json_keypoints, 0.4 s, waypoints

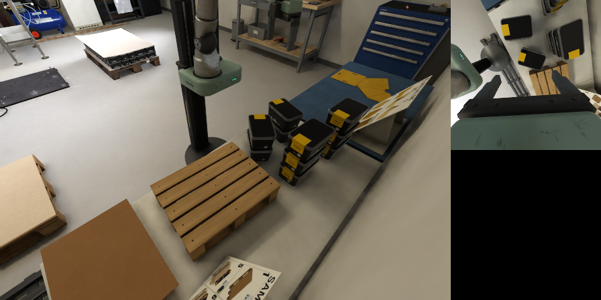R 498 -32 1240, 2 4 -100, 94 -33 1, 110. Base. Camera 921 -681 1484, -50 47 -73, 68 73 0
{"arm": {"points": [495.5, -37.2, 1359.4, 436.9, -10.9, 1238.9, 559.7, -53.4, 1240.1]}, "base": [0.0, 0.0, 0.000]}

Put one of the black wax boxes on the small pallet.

{"arm": {"points": [520.9, -45.6, 1333.4, 484.3, 14.8, 1216.6, 578.7, -74.6, 1213.2]}, "base": [0.0, -0.1, 0.000]}
